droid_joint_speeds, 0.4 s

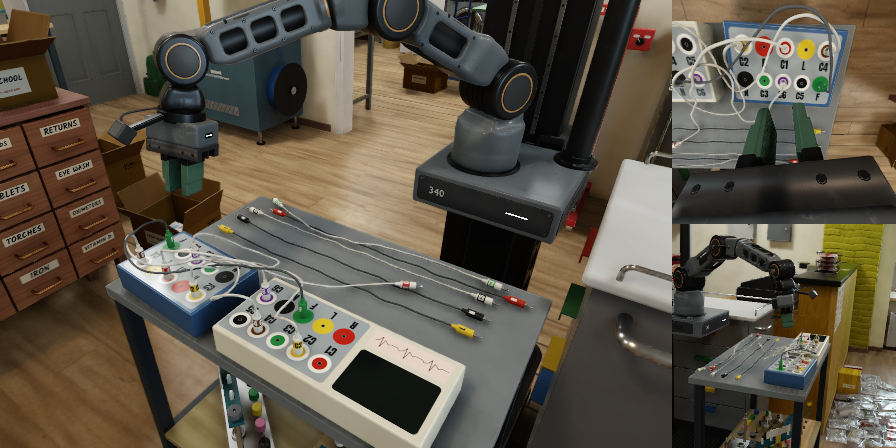R joints 29 53 52 6 66 -44, 625 -291 1043, 19 1 -98, 23 -97 4, 21. Torso joints 558. Base. Camera 1004 283 1372, -69 -50 -53, -59 81 1

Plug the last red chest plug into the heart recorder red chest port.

[-0.24, -0.34, 0.52, -0.34, 0.28, 0.82, 0.77, 0.000, 0.000, 0.000, 0.000]
